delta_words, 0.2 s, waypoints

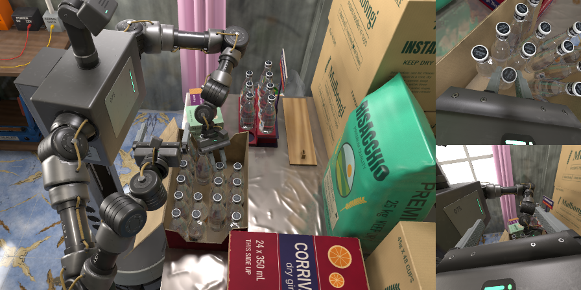R -131 727 648, 9 7 99, 99 -11 -8, 110. L 22 1082 775, 25 77 -59, -92 -1 -40, 29. Base. Camera 1279, 1 78 63, 100 -1 0

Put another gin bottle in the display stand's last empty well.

R right 0 L up 20 ccw 1 tipright 1 close 28 B500500499
